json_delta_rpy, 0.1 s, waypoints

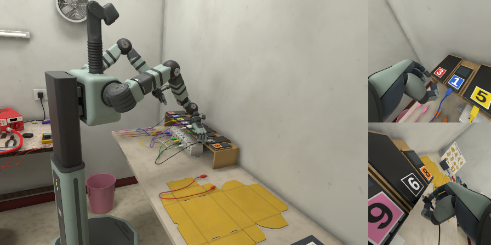R 490 -314 107, -3 -8 -100, -23 -97 9, 0, tips 15 30 89, 16 49 92, 6 38 53, -8 36 47. L 593 135 202, 41 -28 -87, -58 -82 0, 11, tips 14 -23 90, 15 -56 92, 5 -36 62, -8 -34 55. Base. Camera -411 -1117 647, 65 68 -33, 74 -67 8

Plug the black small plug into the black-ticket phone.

{"right": {"position": {"x": 1.5, "y": -0.9, "z": -0.3}, "rotation": {"roll": -3.7, "pitch": 2.5, "yaw": 2.1}, "thumb": {"thumb_x": 2.3, "thumb_y": 17.8, "thumb_z": -10.0}, "index": {"index_x": 3.5, "index_y": -19.3, "index_z": -14.3}, "middle": {"middle_x": 0.0, "middle_y": 0.0, "middle_z": -0.1}, "ring": {"ring_x": 0.0, "ring_y": 0.0, "ring_z": -0.1}}, "left": {"position": {"x": -0.2, "y": -0.2, "z": 0.1}, "rotation": {"roll": -0.1, "pitch": 0.3, "yaw": 0.1}, "thumb": {"thumb_x": 0.0, "thumb_y": 0.2, "thumb_z": 0.0}, "index": {"index_x": 0.0, "index_y": -0.1, "index_z": 0.0}, "middle": {"middle_x": 0.0, "middle_y": -0.2, "middle_z": 0.2}, "ring": {"ring_x": 0.0, "ring_y": 0.0, "ring_z": 0.1}}}
